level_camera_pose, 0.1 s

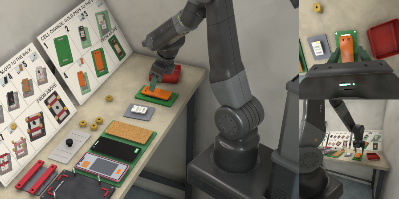R -8 1088 1546, -27 95 13, 43 0 90, 59. Camera 1144, -2 60 80, 100 3 0
R498772636473595513543500590059

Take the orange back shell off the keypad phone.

R498776634473595513543500590059
